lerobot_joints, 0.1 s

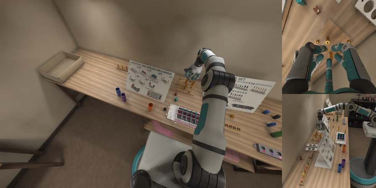R joints -2 63 48 0 69 18, 785 24 969, 0 0 -100, 96 -28 0, 34, tips 0 -24 146, 24 -8 146, 15 20 146, -14 20 147, -24 -7 147. Torso joints 742. Base. Camera 10 213 1676, 52 20 -83, 36 -93 0
{"j1.pos": -1.8, "j2.pos": 63.2, "j3.pos": 48.3, "j4.pos": 0.1, "j5.pos": 68.6, "j6.pos": 17.9, "grip.pos": 21, "thumb_x.pos": 0.0, "thumb_y.pos": -24.5, "thumb_z.pos": 146.1, "index_x.pos": 23.6, "index_y.pos": -7.9, "index_z.pos": 146.4, "middle_x.pos": 15.2, "middle_y.pos": 19.7, "middle_z.pos": 146.3, "ring_x.pos": -14.3, "ring_y.pos": 20.5, "ring_z.pos": 146.7, "little_x.pos": -23.7, "little_y.pos": -7.4, "little_z.pos": 146.5, "t1.pos": 742.3, "forward.pos": 0.0, "left.pos": 0.0, "turn_left.pos": 0.0}

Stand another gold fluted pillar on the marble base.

{"j1.pos": -1.8, "j2.pos": 63.4, "j3.pos": 48.7, "j4.pos": 0.2, "j5.pos": 67.9, "j6.pos": 18.0, "grip.pos": 21, "thumb_x.pos": 0.0, "thumb_y.pos": -24.6, "thumb_z.pos": 146.3, "index_x.pos": 23.4, "index_y.pos": -8.6, "index_z.pos": 146.5, "middle_x.pos": 16.0, "middle_y.pos": 20.1, "middle_z.pos": 146.3, "ring_x.pos": -14.0, "ring_y.pos": 20.3, "ring_z.pos": 146.5, "little_x.pos": -23.7, "little_y.pos": -7.4, "little_z.pos": 146.4, "t1.pos": 742.1, "forward.pos": 0.0, "left.pos": 0.0, "turn_left.pos": 0.0}
